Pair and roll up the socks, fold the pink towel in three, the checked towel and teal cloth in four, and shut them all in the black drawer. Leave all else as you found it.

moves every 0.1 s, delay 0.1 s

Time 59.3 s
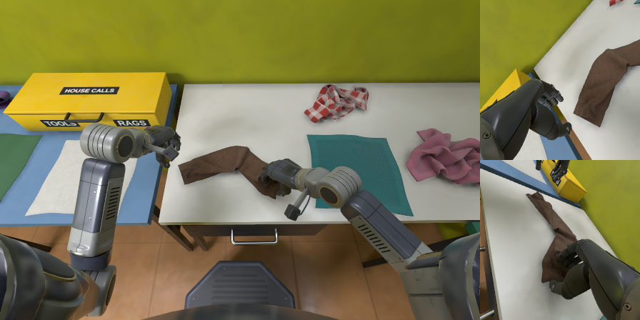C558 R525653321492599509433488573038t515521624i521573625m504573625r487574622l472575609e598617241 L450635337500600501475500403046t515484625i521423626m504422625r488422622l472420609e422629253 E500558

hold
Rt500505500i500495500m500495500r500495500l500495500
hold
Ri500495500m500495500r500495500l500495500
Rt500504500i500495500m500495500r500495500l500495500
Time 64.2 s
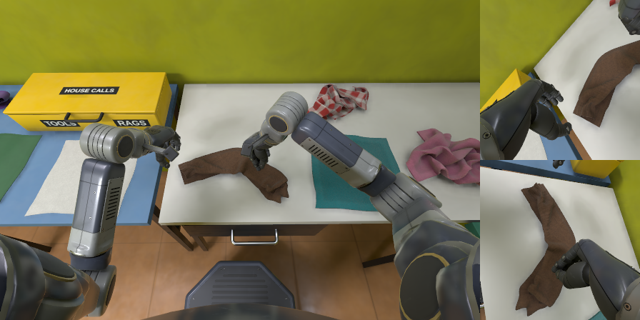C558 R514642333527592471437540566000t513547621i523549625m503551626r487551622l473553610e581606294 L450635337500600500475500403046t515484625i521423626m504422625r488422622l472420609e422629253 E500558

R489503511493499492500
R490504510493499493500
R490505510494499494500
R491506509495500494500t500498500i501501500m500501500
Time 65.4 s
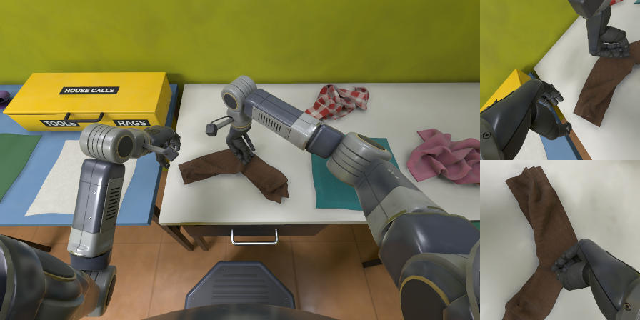C558 R505651343546576454446565554000t513546621i524549625m503551626r487550622l473552610e560597308 L450635337500600500475500403046t515484625i521423626m504422625r488422622l472420609e422629253 E500558

Rt506533481i495478489m502487494
Rt507533480i497478488m502487493
hold
Rt508532480m495483490
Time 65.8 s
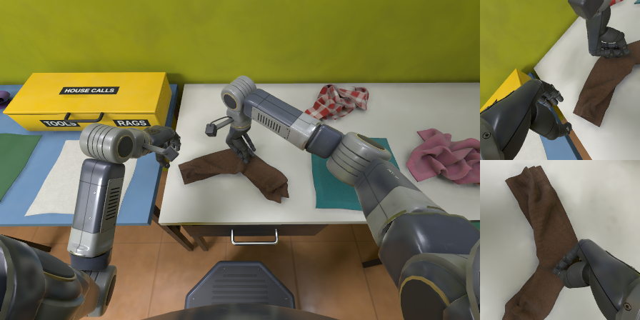C558 R505650343546576454446565554000t512550621i520546624m510554628r487547622l473549610e560597308 L450635337500600500475500403046t515484625i521423626m504422625r488422622l472420609e422629253 E500558

hold
Ri498479488
Rt509532481m496482490
hold
Rt509531480
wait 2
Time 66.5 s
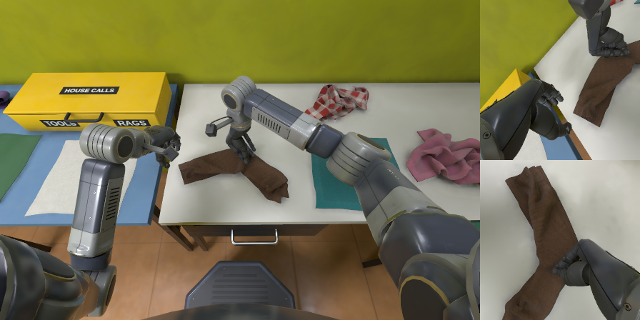C558 R505650343546576454446565554000t511551621i521545624m506555628r487547622l473549610e560597308 L450635337500600500475500403046t515484625i521423626m504422625r488422622l472420609e422629253 E500558

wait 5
R501497499501500502500t509530481i497481489m499483491l500501500 L501500499500503500500t500495500i500506500m500505500r500505500l500506500
R502493498502500503500t507515491i499493496m499491494r499508501l498508501 L502501498500507500500
R504490497504500504500t504487502i501515502m499508498r499521502l498517501 L503502497500512500500t500495500i500506500m500505500r500505500l500506500
R505487497506500505500t504468504i501527503m500515498r500523501l499523500 L505503497500515500500t500495500i500505500m500505500r500505500l500504500
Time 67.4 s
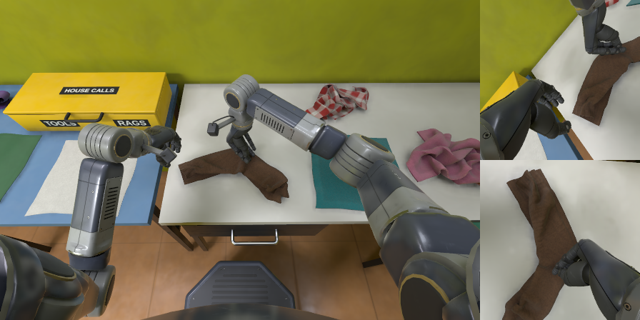C558 R505649342544578456444562555000t511551620i521545623m504556628r487552622l472554610e561597308 L450635337500600500468500405038t515480625i521428626m504427625r488426622l472425609e422629252 E500558

R507486496506500506500m500516499r501518499l501516499 L505503498500516500500t500495500m500504500l500503500e489496502
R509487495505500506500i500520501m500513499r501508498 L505504498500517500500t500495499i500504499m500501500e488495503
R511488494505500506500m500506499r500505499l501506499e521503491 L504504498500517500500t501488497i500506498m500503499e489495504
R512488494506500506500 L504504498500516500500t500499500i500499500m500501500e490495505
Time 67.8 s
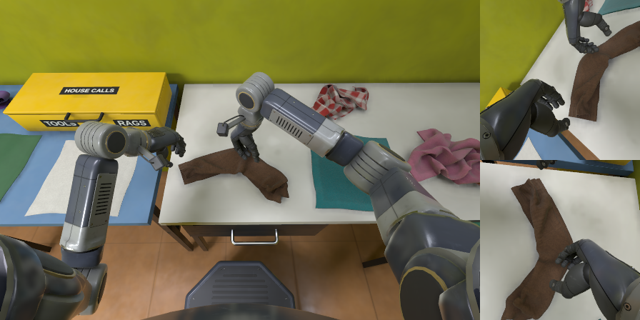C558 R509643341535586464439550561038t515520625i521573625m504574626r487574622l472574609e572600304 L452637336500600500442500418024t516472624i521434625m504431625r488431622l472429609e417627254 E500558

R512489494506500506500 L504503498500515500500t499503501
R513490493506500506500 L505504498500514500500
R515490493506500506500 L505504499500512500500
R518491492506500506500 L504504499500510500500t500501500
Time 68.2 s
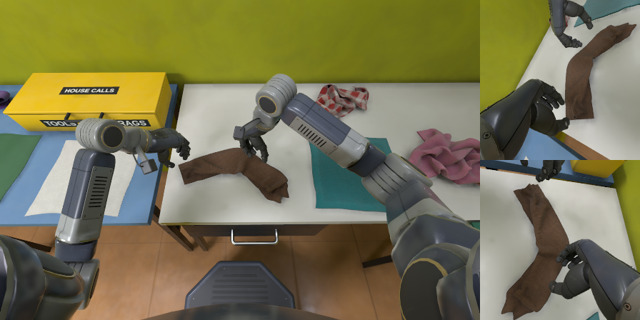C558 R514639339527592473435538565040t515519625i521575625m504574625r487575622l472577609e581603297 L454639336500600500426500432028t515474625i521432625m504432625r488431622l472429609e414625256 E500558

R521492491506500506500 L504504499500509501500
R523492490506500506500 L504504499500510501500
R526492489506500506500 L504505499499510501500
R528492488506500506500 L504505499499509500500
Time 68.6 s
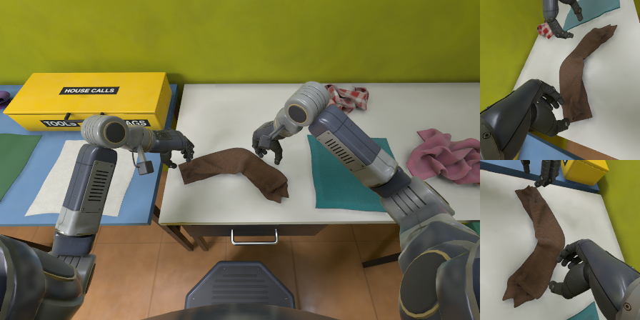C558 R522636336519596481432527568040t515519625i521575625m504574625r487575622l472577609e588608288 L455641336499600500418499443028t515475624i521432625m504432625r488431622l472429609e412624258 E500558

R531493487506500506500e519511463 L504505499500509500500
R533493486505500506500e517510459 L503505499500509501500
R535494486506500506500e511512455 L503505499500509501500
R536494486506500506500 L503505499500509501500
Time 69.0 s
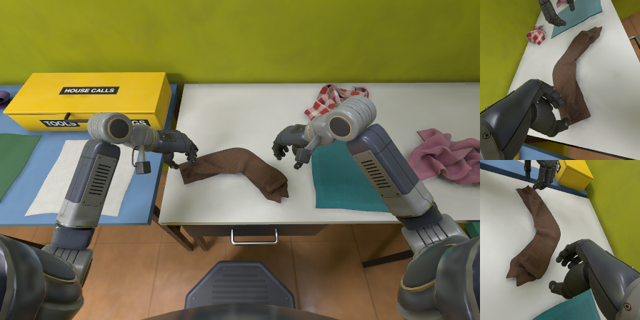C558 R536633331510599490430514570040t515519625i521575625m504574625r487575622l472577609e596613271 L457644336498600499411498454028t515475624i521432625m504432625r488431622l472429609e411623260 E500558

R534495486505500506500 L503504499500508500500
R531496488504500505500 L502504500500507500500
R523498491503500503500 L502503500500505500500
R515499494502500502500 L501502499499503500500
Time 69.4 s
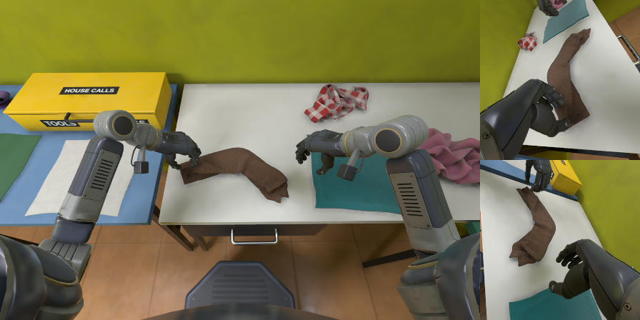C558 R550631326501600499429501571040t515519625i521575625m504574625r487575622l472577609e595619249 L458646336497600499406497466028t515475624i521432625m504432625r488431622l472429609e409621264 E500558

R507499497
R502499498
L500499499501500500500
hold
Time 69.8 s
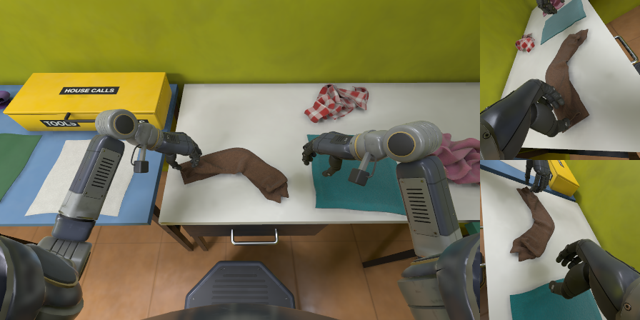C558 R552631325500600500429500571040t515519625i521575625m504574625r487575622l472577609e595619247 L458646336497600499406497467028t515475624i521432625m504432625r488431622l472429609e409621264 E500558

hold
L501502500
L502504500500500499500
L503506500501500497500
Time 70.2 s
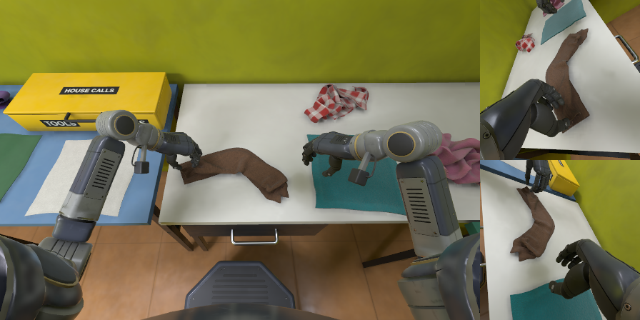C558 R552631325500600500429500571040t515519625i521575625m504574625r487575622l472577609e595619247 L459647336498600499406497467028t515475624i521432625m504432625r488431622l472429609e410621263 E500558

L503508500502500496500
L502510500501500496500
L501510499501500497500
L500509499
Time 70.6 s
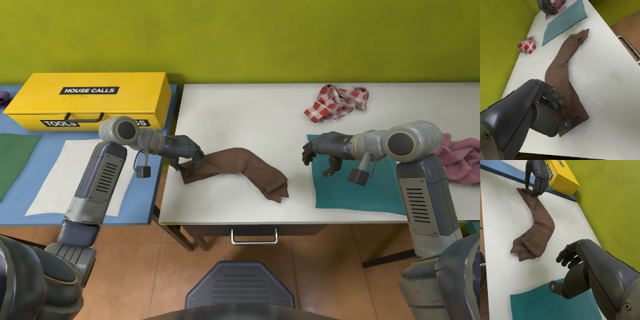C558 R552631325500600500429500571040t515519625i521575625m504574625r487575622l472577609e595619247 L460651336503600501406503467028t515475624i521432625m504432625r488431622l472429609e412623261 E500558

L500508499
L500506499
L499504499
hold
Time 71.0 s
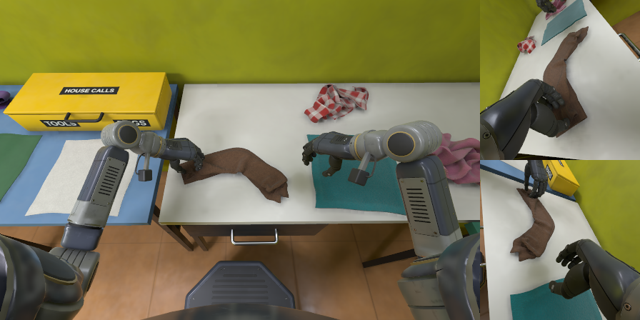C558 R552631325500600500429500571040t515519625i521575625m504574625r487575622l472577609e595619248 L460653337503600502406504467028t515474624i521432625m504432625r488431622l472429609e413624260 E500558

hold
Lt500497500i500504500m500504500r500505500l500504500
Lt500496500i500505500m500505500l500505500
Li500505500m500505500r500506500l500505500
Lt500496500i500506500m500505500r500506500l500505500
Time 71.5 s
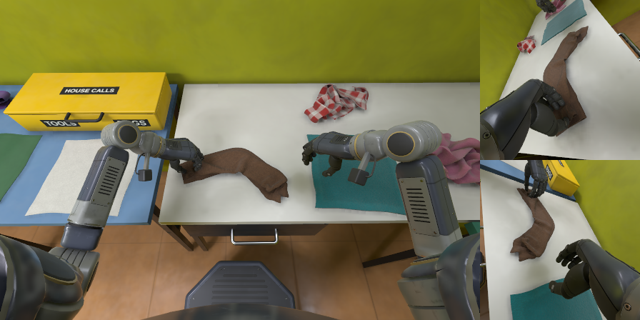C558 R552631325500600500429500571040t515519625i521575625m504574625r487575622l472577609e595619248 L460653337503600502406503467021t515472624i521435626m504436625r488436622l472434609e413624260 E500558

Lt500496500i500506500m500505500r500506500l500505500
Li500506500m500505500r500506500l501505500
Lt501495500i500507500m500506500r500506500l501505500
Lt501495500i500507499m500506500r500506500l500505500
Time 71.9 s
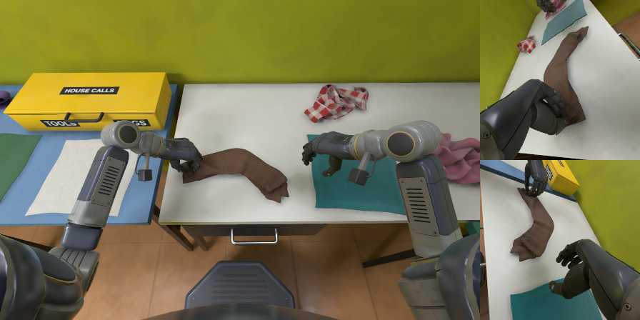C558 R552631325500600500429500571040t515519625i521575625m504574625r487575622l472577609e595619248 L460653337503600502406503467014t514470624i521440626m504441626r488443622l472439609e413624260 E500558

Lt501494500i500508499m500506500r500506500l500505500
L500504499t501494500i500508499m500506500r500506499l500505500
Lt501499499i500507499m500506499r500506499l500505500
Li500507498m500507499l500505500
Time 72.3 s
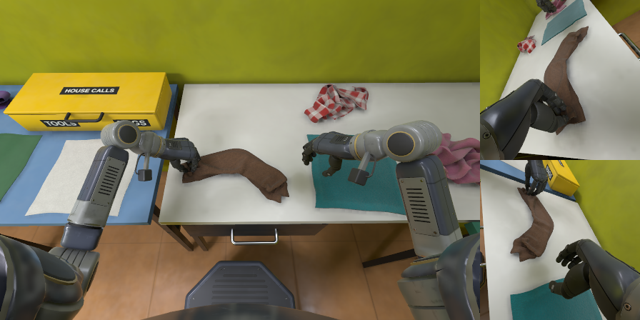C558 R552631325500600500429500571040t515519625i521575625m504574625r487575622l472577609e595619248 L460653337503600502406504467005t515468625i521447626m504448626r488450622l472446609e413624260 E500558

Lt502481494i499509496m500505497r500502500l500505500
Lt504465486i498516492m501508495
Lt506456477i498521489m501510493
hold
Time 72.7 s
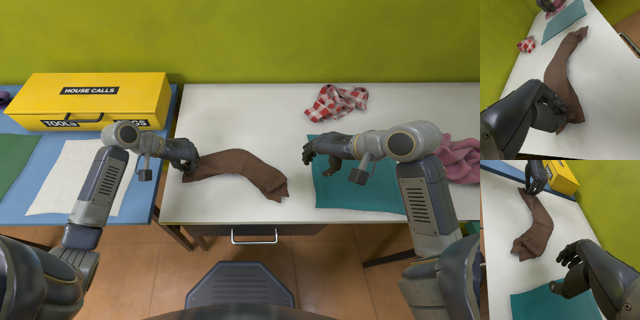C558 R552631325500600500429500571040t515519625i521575625m504574625r487575622l472577609e595619248 L460653337503600502406503467000t515464624i521449625m505450625r488453621l472451609e413624260 E500558

Lt506459477i497523488
Lt506459476i498524487m500512493
Lt506458476
Li497525487
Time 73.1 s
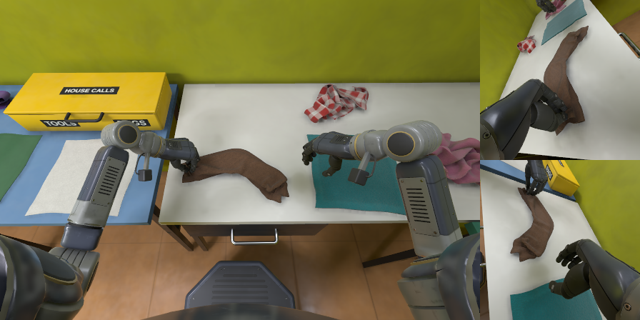C558 R552631325500600500429500571040t515519625i521575625m504574625r487575622l472577609e595619248 L460653337503600502406504467000t515463624i521449626m503451625r488453621l472451609e413624260 E500558

Li497526487m503510495
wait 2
Lt506458476
hold
Lm502509495
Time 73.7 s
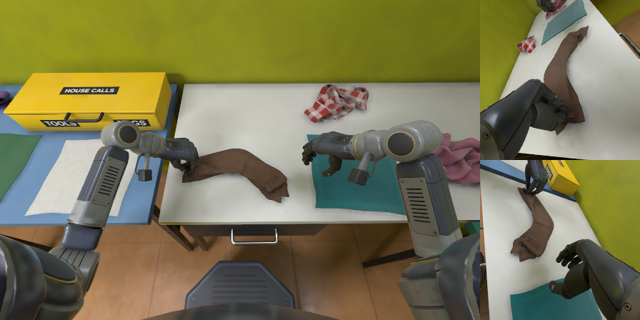C558 R552631325500600500429500571040t515519625i521575625m504574625r487575622l472577609e595619248 L460653337503600502406504467000t515462624i522448626m503454624r488453621l472451609e413624260 E500558

hold
Li496527486
hold
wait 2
L501501499499501501500
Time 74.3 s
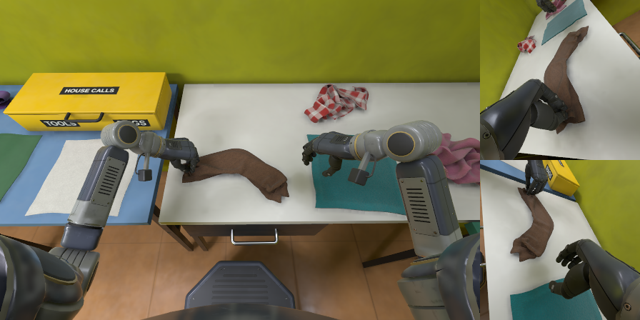C558 R552631325500600500429500571040t515519625i521575625m504574625r487575622l472577609e595619248 L460653337503600502406504467000t517462624i522448626m506453625r488453621l472451609e413624260 E500558

L502498499499501503500
L503493499498500504500e492493510
L504489500498500505500
L504488501498500506500
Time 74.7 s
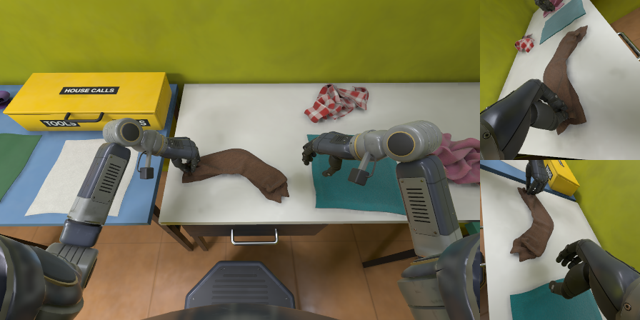C558 R552631325500600500429500571040t515519625i521575625m504574625r487575622l472577609e595619247 L460651337499600500406498467000t517462624i522448626m506453625r488453621l472451609e410622264 E500558

L505489501498500506500
L507490501498500507500
L508490502498500507500
L508491502498500507500
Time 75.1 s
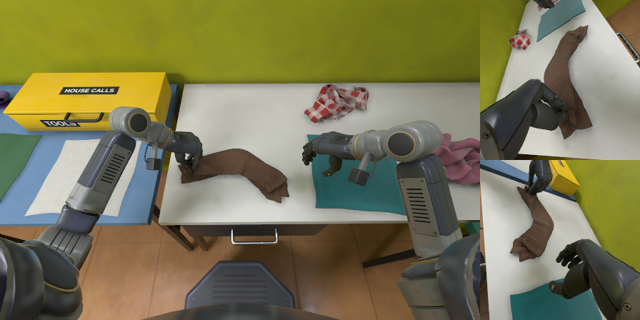C558 R552631325500600500429500571040t515519625i521575625m504574625r487575622l472577609e595619247 L463647337488599496406488468000t517462624i522448626m506453625r488453621l472451609e409618272 E500558

L509492503498500507500
L510494503498500506500
L509495502498500505500
L507496501499500504500
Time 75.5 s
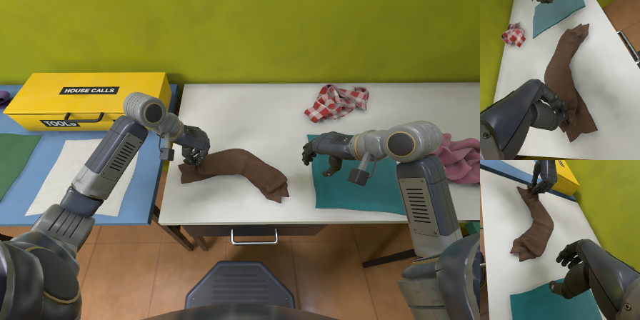C558 R552631325500600500429500571040t515519625i521575625m504574625r487575622l472577609e595619247 L466644339479597493408478468000t517462624i522448626m506453625r488453621l472451609e409613280 E500558

L504497501499500503500
L502499500
hold
hold
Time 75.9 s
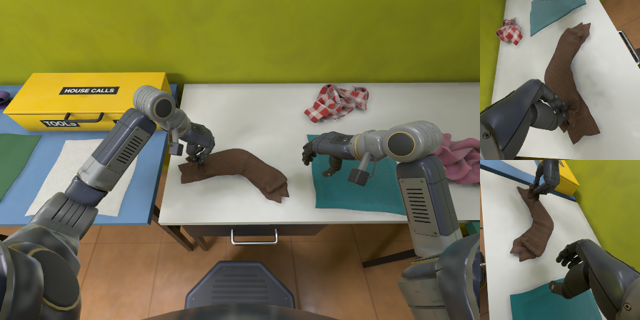C558 R552631325500600500429500571040t515519625i521575625m504574625r487575622l472577609e595619247 L468643339475597492409474468000t517462624i522448626m506453625r488453621l472451609e410612283 E500558

hold
L503499500500500501500
L507500501499500503500
L511500503498500506500
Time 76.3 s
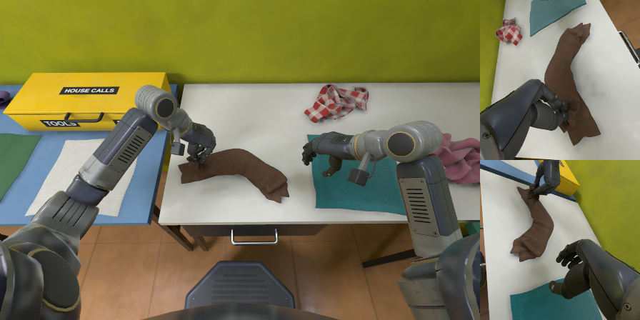C558 R552631325500600500429500571040t515519625i521575625m504574625r487575622l472577609e595619247 L469643340474596491409473469000t517462624i522448626m506453625r488453621l472451609e410612283 E500558

L514501505497500508500
L516501505497501509500
L516502504498501509500
L515502504498501508500
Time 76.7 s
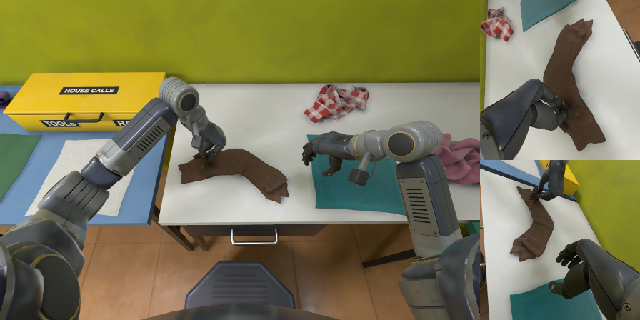C558 R552631325500600500429500571040t515519625i521575625m504574625r487575622l472577609e595619247 L476643342461591487414459471000t517462624i522448626m506453625r488453621l472451609e417606294 E500558

L513502504497501508500
L513504504497500507500
L513506504498500507500
L512507503499501507500
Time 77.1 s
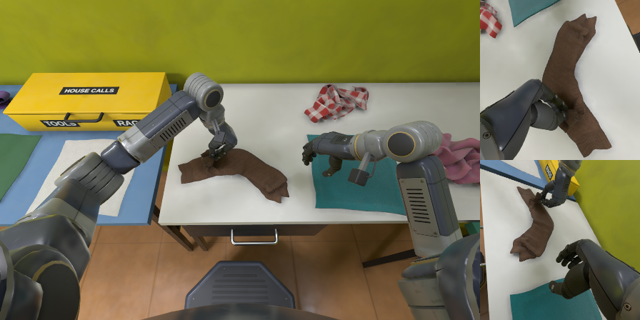C558 R552631325500600500429500571040t515519625i521575625m504574625r487575622l472577609e595619247 L481645344451585484419448473000t517462624i522448626m506453625r488453621l472451609e425602302 E500558

L512509503499501506500
L510509503498501505500
L508508502498501505500
L506507501499500504500
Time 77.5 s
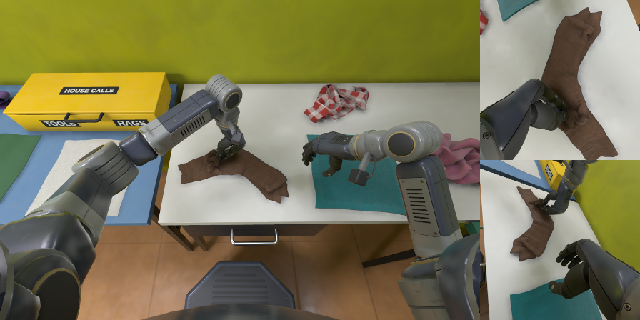C558 R552631325500600500429500571040t515519625i521575625m504574625r487575622l472577609e595619247 L485649345443580482423440476000t517462624i522448626m506453625r488453621l472451609e432600306 E500558

L504505500500500502500
hold
hold
L499500499500500500500
hold
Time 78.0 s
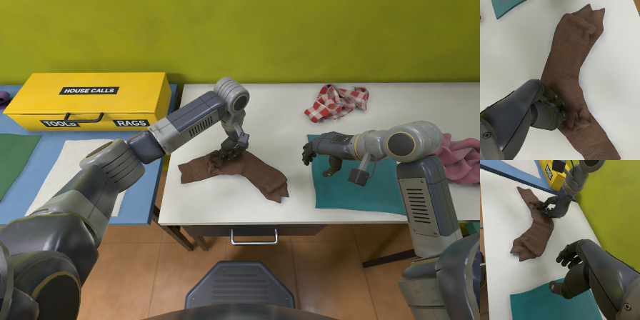C558 R552631325500600500429500571040t515519625i521575625m504574625r487575622l472577609e595619247 L487650346441579482425439476000t517462624i522448626m506453625r488453621l472451609e434599307 E500558

Lt504459477i496526486
L500499500t503470485i497518492m499505496r499495501l499495501
L501498500t500492496i499501498m499492499r500489501l499489501
Lt499508500i499488500m499484500r500485501l500482501
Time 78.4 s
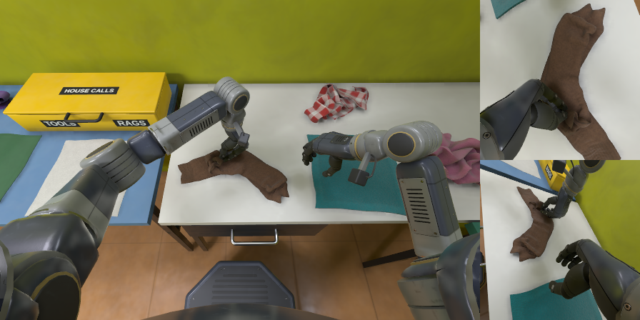C558 R552631325500600500429500571040t515519625i521575625m504574625r487575622l472577609e595619247 L487650346441579482425439477000t516460624i522446626m505450624r487448622l471446610e435599307 E500558

L500498499t499512501i499488499m498483501r501490499l500487500
L501498499t499515502i499487499m498486501r500491499l501494499
L501498500t499507500i500495499m499495500l501497499
Lt500501500i500499500m501500500
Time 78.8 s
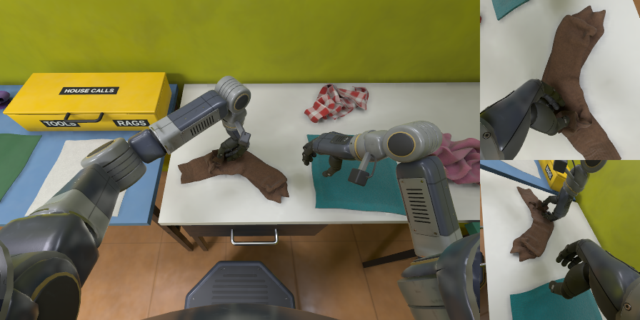C558 R552631325500600500429500571040t515519625i521575625m504574625r487575622l472577609e595619247 L487650346441579482425438477025t515473624i521433625m504433625r487435621l472434609e435599307 E500558

Li500502500m500502500
Lt500497500i500499500m500499500r500502500l500502500
Lt500493499i500501500m500501500r500504500l500504500
Lt501489497i500503499
L502499500t501492498e502495503
